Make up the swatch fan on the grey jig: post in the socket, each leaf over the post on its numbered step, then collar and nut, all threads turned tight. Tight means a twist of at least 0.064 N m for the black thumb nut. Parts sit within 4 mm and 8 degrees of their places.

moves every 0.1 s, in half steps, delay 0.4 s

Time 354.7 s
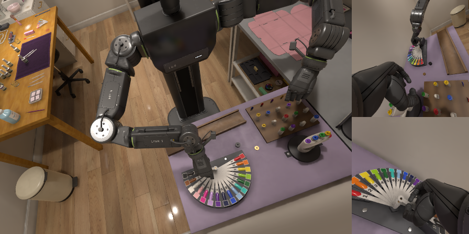C559 R496687291518598507517504401000t515529591i516547592m505537558r492534552l482533547e409633319 L572650344500600500559500581006t514475591i515447592m506464563r492466555l482467550e604608434

R498500501
hold
hold
R498502501
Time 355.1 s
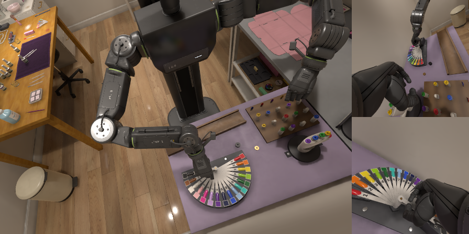C559 R496688291518598507517504402000t515529591i516547592m505537558r492534552l482533547e408633319 L572650344500600500559500581006t514475591i515447592m506464563r492466555l482467550e604608434

R498506501500500498500
R498508501
R498506501500500498500
R498506501500500498500
R498506501
R498504501500500498500
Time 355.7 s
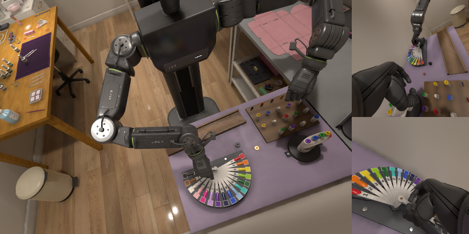C559 R496689291518598508517505402000t515529591i516547592m505537558r492534552l482533547e408634320 L572650344500600500559500581006t514475591i515447592m506464563r492466555l482467550e604608434

hold
hold
Ri500498499
R498496501t500501500i500499500 L496500501
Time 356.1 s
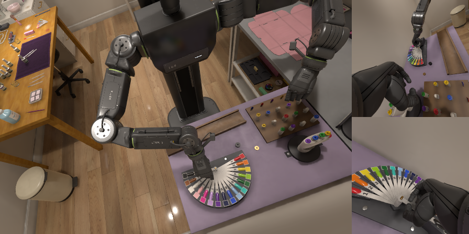C559 R496691291519598508517505402000t515529591i516547592m505537558r492534552l482533547e408635320 L572650344500600500559500581006t514475591i515447592m506464563r492466555l482467550e604608434

R498488501t500499500i500501500
R498476501500498500500t500498500i500502500 L496502499
R487458503498494500500t500497500i500503500 L493506494
R472442503498488501500t500497500i499505500m500500502r500500502l500500501e465462499 L488516489i500499500
R442436508495476503500m500500503e433450510 L477534478501500502500
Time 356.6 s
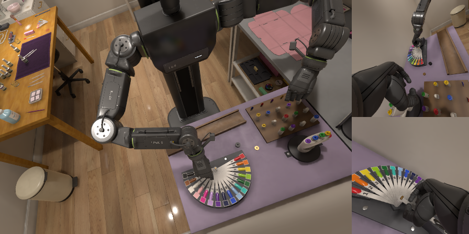C559 R496691291520598508517505402000t515529591i516547592m505537558r492534552l482533547e408635320 L572650344500600500559500581006t514475591i515447592m506464563r492466555l482467550e604608434

R412436512495462505500l500500501 L464554464503502503500t500501500
R389438515492452506500r500500502l500500501 L450578446505502505500
R376436516492446508500m500500501l500500501 L439594433505502505500t500502500i500498500
R371434519492444508500t500501500l500500501 L433606425504502507500
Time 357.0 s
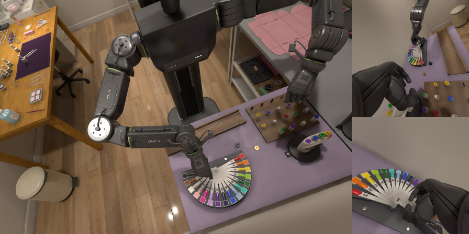C559 R494684292519598508520504402004t515526591i516550592m505537559r492534552l482533547e405631320 L571652343500600500559500581007t514475591i515447592m506464563r492466555l482467550e605607433

R371434518492442508500r500500501 L431610422504502507500t500502500i500498499e479514365
R371432518490442508500m500500501l501500501 L431612422504502507500e471524364
R371432518490442508500 L434608427504500507500e462536375
R376436518492444508500 L447604443503500505500t500501500e462546399
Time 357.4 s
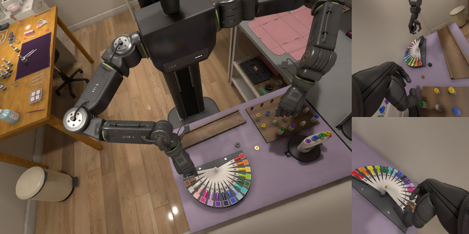C559 R477673293513599507544501410007t515525591i515553592m505537561r492534555l482533548e386622326 L564664334497600503560500580008t514476591i515446592m506464563r492466555l482467550e605606419

R384438518492448506500 L463592459501500504500e467548427
R401446516494456507500 L481572479
R418456514495464505500 L494548492
R442468510497472505500 L500524500
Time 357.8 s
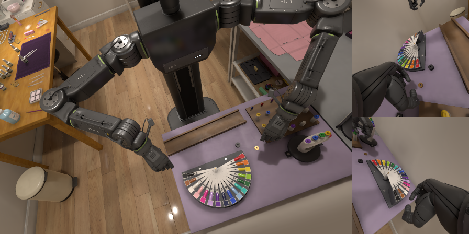C559 R454662296506600505572499431006t515526591i515553592m505537562r492534556l482533549e367613343 L552683321492599507561499579011t514477591i515444591m506464563r492466555l482467550e601610396

R463480507497482503500 L501510502
R480488505500490502500
hold
hold
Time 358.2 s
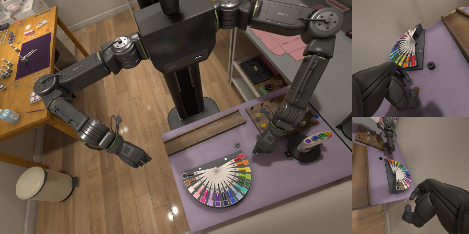C559 R436652298502600501588499453006t515526591i515553592m505537562r492534556l482533550e358610357 L547697315490599508561499579011t514478591i515444591m506464563r492466555l482467550e597617387

hold
hold
R501500502
L500500502
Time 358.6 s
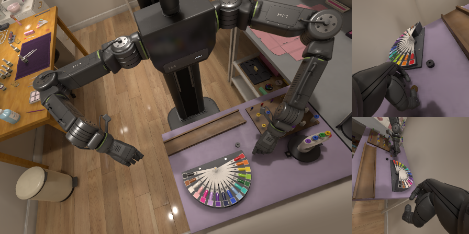C559 R430650299500600500592500461006t515526591i515553592m505537562r492534556l482533550e357610360 L547698315490599508561500579011t514478591i515444591m506464563r492466555l482467550e597618386

L500508500
L500516500
L500522500
L500520500
L500514500
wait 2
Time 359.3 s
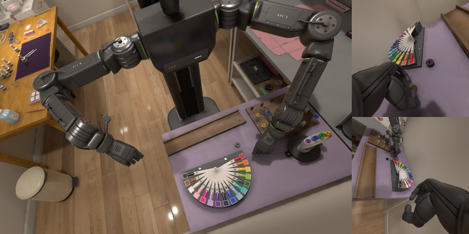C559 R430650299500600500592500461006t515526591i515553592m505537562r492534556l482533550e357610360 L547700315490599508561500579011t514478591i515444591m506464563r492466555l482467550e596620386

Lt500497500i500502500
Lt500495500i500504500
Li500504501
Li500505501
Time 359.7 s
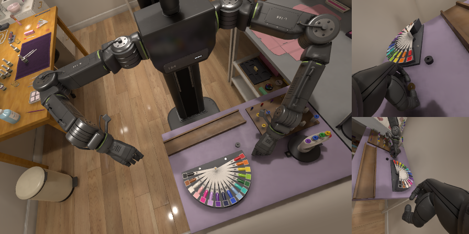C559 R430650299500600500592500461006t515526591i515553592m505537562r492534556l482533550e357610360 L547703315490599508561500579011t514478591i515444591m506464563r492466555l482467550e596621385

Lt500498500i500505500
Lt500502499i500501499
Lt500500499i500502498m500500498r499500499l501500498
L501494502m500500497r499500498
